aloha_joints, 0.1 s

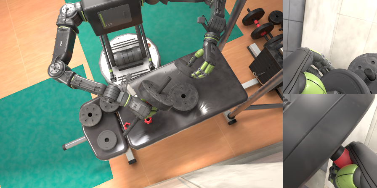R joints 89 23 -83 77 87 -27 33, 633 80 237, 7 64 -77, 83 39 40, 0, tips 12 59 113, 21 40 68, 5 38 68, -9 32 66, -18 31 64. L joints 73 73 -48 104 102 -38 40, 549 264 362, 29 -80 -53, -92 -9 -37, 37, tips 15 -21 124, 22 -73 125, 4 -73 125, -13 -67 121, -28 -69 109. Torso joints 215. Base. Camera 901 38 1268, -33 -1 -95, 26 96 -10
[1.268, 1.272, -0.839, 1.807, 1.787, -0.657, 0.693, 0.39, 0.015, -0.021, 0.124, 0.022, -0.073, 0.125, 0.004, -0.073, 0.125, -0.013, -0.067, 0.121, -0.028, -0.069, 0.109, 1.556, 0.405, -1.456, 1.338, 1.526, -0.469, 0.569, 0.00, 0.012, 0.059, 0.113, 0.021, 0.040, 0.068, 0.005, 0.038, 0.068, -0.009, 0.032, 0.066, -0.018, 0.031, 0.064, 0.215, 0.000, 0.000, 0.000]

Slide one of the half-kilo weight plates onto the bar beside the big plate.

[1.271, 1.274, -0.838, 1.808, 1.788, -0.661, 0.697, 0.23, 0.021, -0.066, 0.105, 0.020, -0.047, 0.117, 0.005, -0.058, 0.120, -0.012, -0.062, 0.121, -0.028, -0.069, 0.109, 1.565, 0.407, -1.452, 1.339, 1.539, -0.484, 0.570, 0.00, 0.012, 0.087, 0.092, 0.022, 0.040, 0.060, 0.007, 0.039, 0.060, -0.009, 0.033, 0.062, -0.015, 0.032, 0.058, 0.215, 0.000, 0.000, 0.000]
